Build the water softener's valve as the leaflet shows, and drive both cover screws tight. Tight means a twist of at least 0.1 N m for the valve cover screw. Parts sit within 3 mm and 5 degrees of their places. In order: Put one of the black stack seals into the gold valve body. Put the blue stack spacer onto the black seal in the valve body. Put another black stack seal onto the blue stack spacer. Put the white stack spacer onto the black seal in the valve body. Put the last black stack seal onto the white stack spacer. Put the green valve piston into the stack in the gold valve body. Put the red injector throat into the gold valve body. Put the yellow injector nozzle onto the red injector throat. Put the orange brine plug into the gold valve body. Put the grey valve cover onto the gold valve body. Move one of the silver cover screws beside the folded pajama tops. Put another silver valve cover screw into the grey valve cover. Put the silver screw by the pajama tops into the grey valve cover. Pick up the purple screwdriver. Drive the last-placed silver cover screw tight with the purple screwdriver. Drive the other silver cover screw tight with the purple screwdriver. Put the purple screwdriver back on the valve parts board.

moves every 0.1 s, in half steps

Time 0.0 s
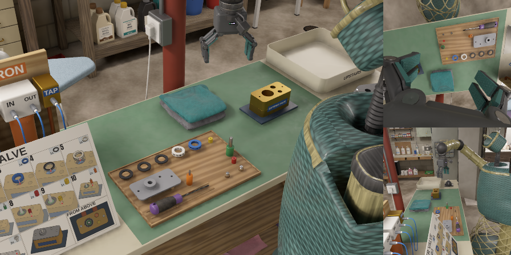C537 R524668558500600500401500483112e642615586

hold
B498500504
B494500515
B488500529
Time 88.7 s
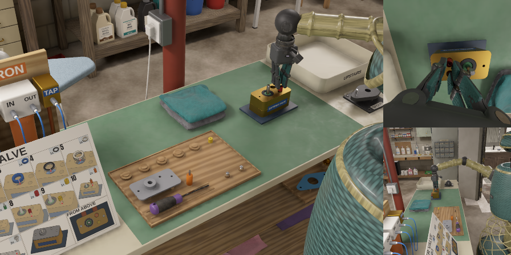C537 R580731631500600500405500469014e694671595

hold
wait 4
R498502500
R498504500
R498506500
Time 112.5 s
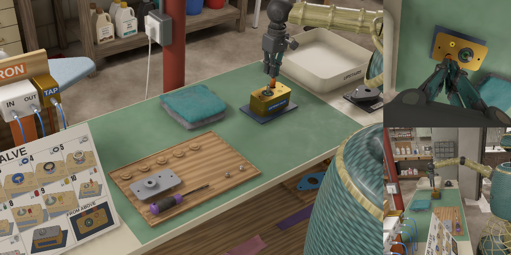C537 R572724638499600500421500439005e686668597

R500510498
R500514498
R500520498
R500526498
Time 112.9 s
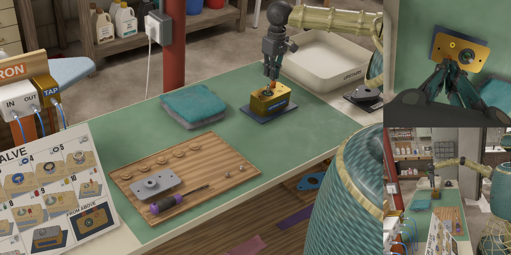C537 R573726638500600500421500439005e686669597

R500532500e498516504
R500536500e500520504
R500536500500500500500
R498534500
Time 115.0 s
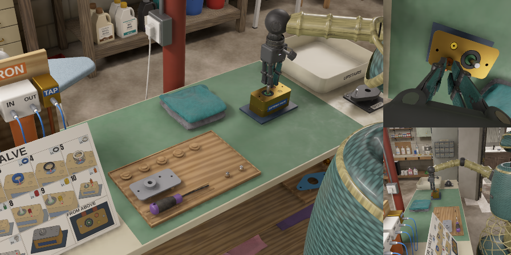C537 R572733638500600500421500438015e686672598

R497468494
R491452489
R476442474
R462440456
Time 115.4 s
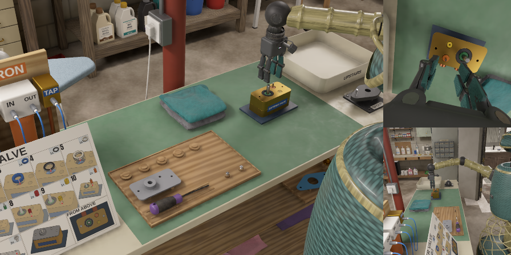C537 R570724635500600500421500439047e684668598

R444450436500500500500
R430466419e455480508
R421482406500502500500
R417494400
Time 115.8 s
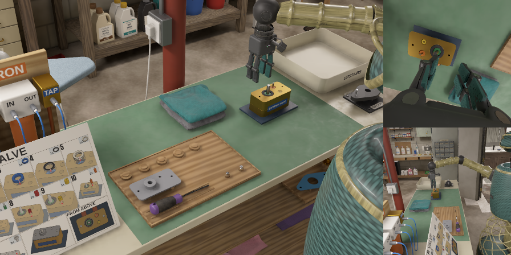C537 R557717619500600500421501439047e675663599

R414496397
R412498397
R412500397498502502500e417486508
R412502397
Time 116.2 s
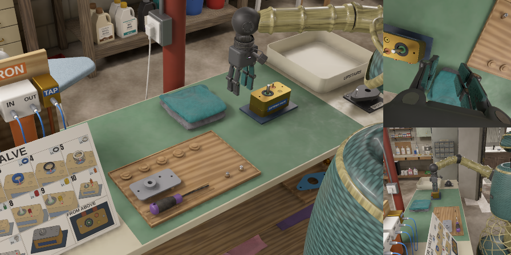C537 R539716597500600500420501440047e658658600

R414502397
R414498395
R414498395500502502500
R412500397e397484488
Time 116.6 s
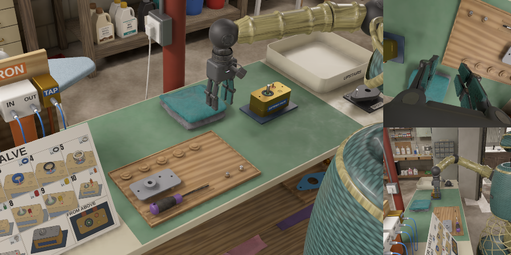C537 R521716574500600500420500441047e638653599

R414500397e393488484
R414500397e392488477
R414500397
R412498395498502502500
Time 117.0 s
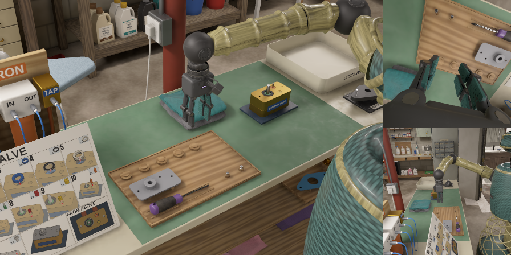C537 R502716552500600500419500441047e614650594

R414500397
R415502399
R417510401500502500500
R421520406
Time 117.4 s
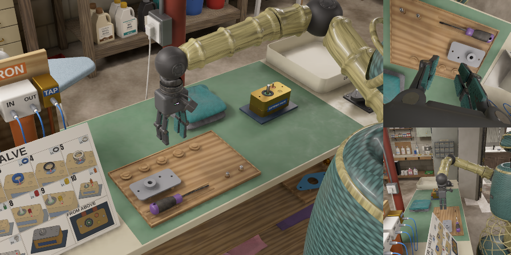C537 R484717530501600500418501442047e591648584

R432540417
R446556434
R464570456
R478576476
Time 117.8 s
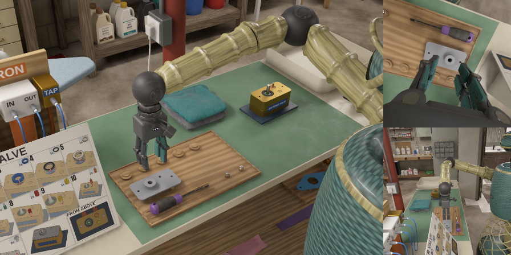C537 R472728516501600500418501442047e574652576

R491566491
R498548498
R502528500500500502500
R502514500
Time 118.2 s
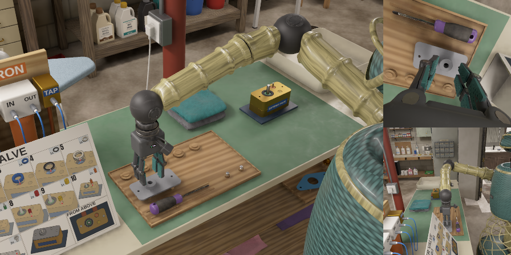C537 R471739514500600500418500443047e571658576

R500506500
hold
hold
hold
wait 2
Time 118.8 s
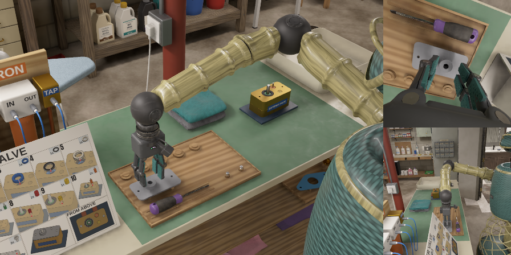C537 R471740514500600500418500443047e571658576

R502500502
hold
hold
hold
R500506500
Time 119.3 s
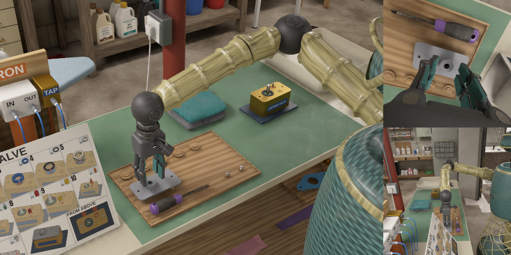C537 R471740515500600500418500443047e572658576

R502512502
R502518502
R502522502
R500524502
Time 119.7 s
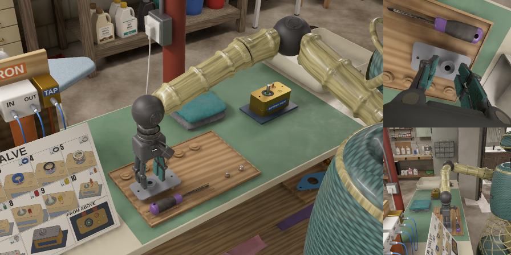C537 R472744515500600500418500443047e571660576

R500522502
R500516500
R502510500
hold
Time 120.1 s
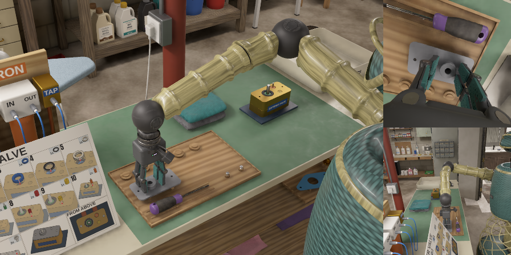C537 R472747515500600500418500443047e571662577

R500500500
R498500498500500500482
hold
R500500500
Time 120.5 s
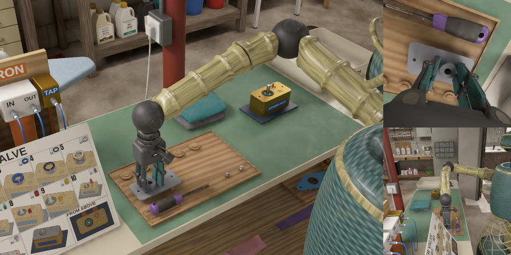C537 R472748515500600500418500443033e571662577

hold
R500498500
R500488500500500500495
R500478500
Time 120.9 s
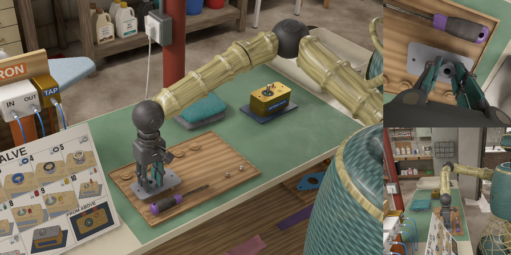C537 R472747515500600500418500443033e571662577

R502464500
R500458500
R500462500
R500474498
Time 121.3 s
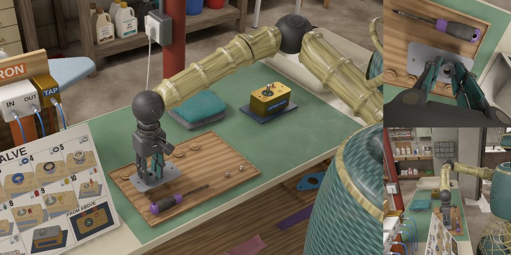C537 R472740516500600500418500443033e573658576

R500486498
hold
hold
hold
R500494500
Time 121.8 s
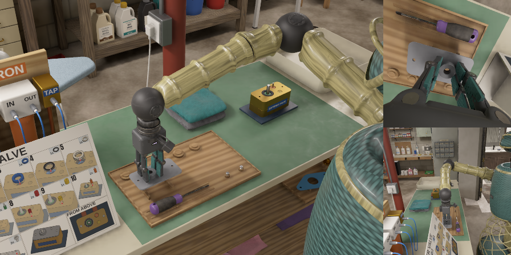C537 R472737515500600500418500443033e573657576

R500484502
R504466504
R509450509
R520434522
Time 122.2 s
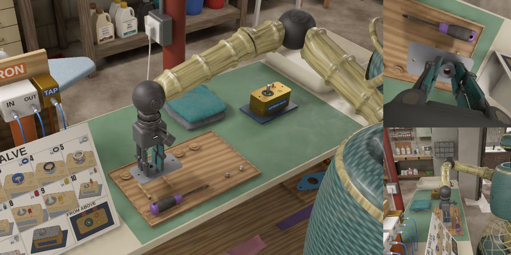C537 R473731516500600500418500443033e575653576

R534428540
R554436560
R569454575
R580472590e600500550
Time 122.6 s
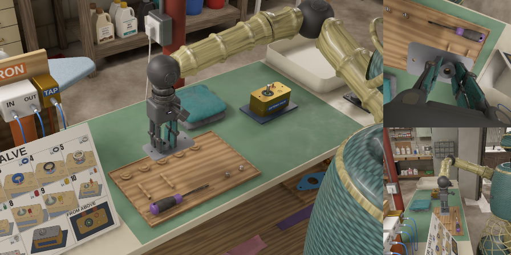C537 R481719526499600500418500443033e589647583

R587486597500498498500
R593496599
R593500599
R591502599500498498500
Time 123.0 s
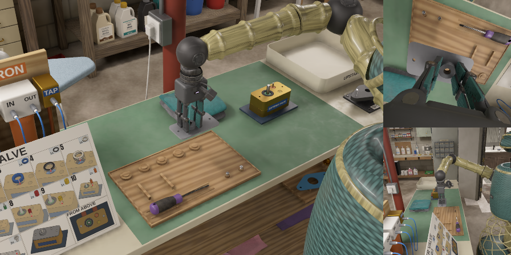C537 R502716549499600500419499442033e614649594

R591502601
R593500601
R593500599502498500500
R591500599e611526515
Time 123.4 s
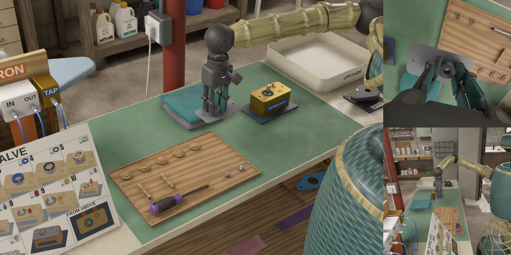C537 R521716571499600499420499440033e638653599

R591500599
R591500601
R593500601500498498500
R591498599
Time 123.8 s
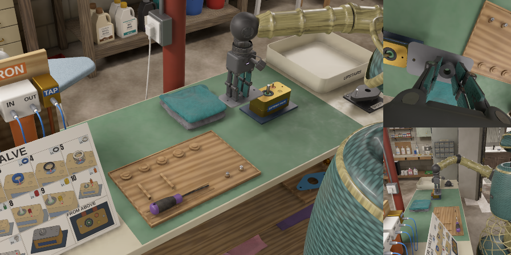C537 R541716593499600499420499440033e661658600

R591500597e585528492
R587502595502500498500
R584506591502498498500
R571510577
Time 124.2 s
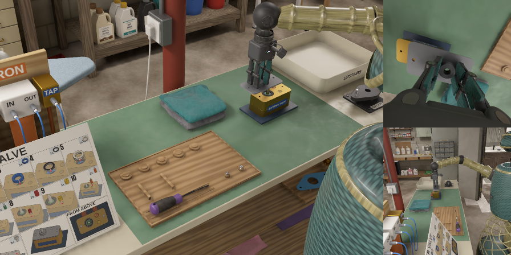C537 R557717611499600499421499439033e679664598

R556514564
R538520544
R524522526
R509518511
